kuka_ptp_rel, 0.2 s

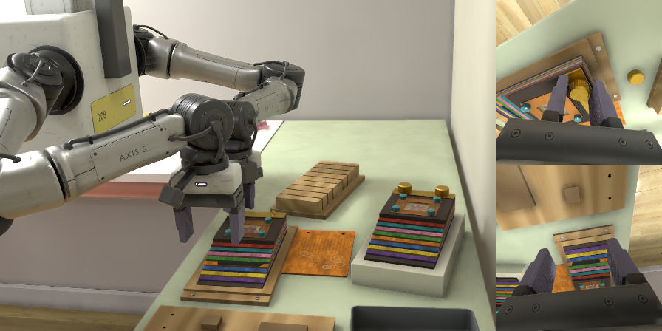R joints 52 72 -50 123 83 -99 -44, 407 -375 142, 0 0 -100, -100 0 0, 70. L joints 76 5 -92 107 75 -92 66, 370 -86 72, 0 0 -100, 58 81 0, 31. Torso joints 380. Base. Camera 690 -1206 524, -24 92 -30, 97 23 -6

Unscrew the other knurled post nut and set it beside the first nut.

R: PTP_REL {A1 0.13, A2 -0.04, A3 0.06, A4 0.04, A5 0.13, A6 -0.15, A7 0.08}
L: PTP_REL {A1 2.00, A2 0.07, A3 -1.88, A4 0.39, A5 1.22, A6 2.27, A7 -22.74}
SET_torso({t1 -1.2})
